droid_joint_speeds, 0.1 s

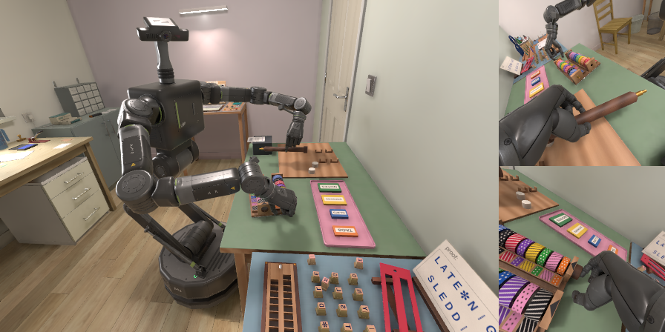R joints 55 46 -55 86 74 -54 8, 559 -206 42, -11 24 -97, 91 42 0, 18, tips 15 24 124, 15 70 125, 7 43 74, -10 40 66, -21 39 59. L joints 80 48 -82 76 120 -77 -59, 484 219 92, -24 -2 -97, -9 100 0, 10, tips 15 -28 124, 15 -63 125, 7 -45 63, -10 -42 56, -22 -42 51. Torso joints 263. Base. Camera 699 -814 547, -34 82 -46, 93 35 -6

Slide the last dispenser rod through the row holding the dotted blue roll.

[-0.01, -0.01, 0.00, -0.01, 0.00, 0.01, -0.01, 0.81, 0.000, 0.000, 0.000, 0.000, 0.000, 0.000, 0.000, 0.000, 0.000, 0.000, 0.000, 0.000, 0.000, 0.000, 0.000, 0.10, -0.19, -0.18, 0.03, 0.08, -0.26, -0.43, 1.00, 0.000, 0.000, 0.000, 0.000, 0.000, 0.000, 0.000, 0.000, 0.000, 0.000, 0.000, 0.000, 0.000, 0.000, 0.000, 0.005, 0.000, 0.000, 0.00]
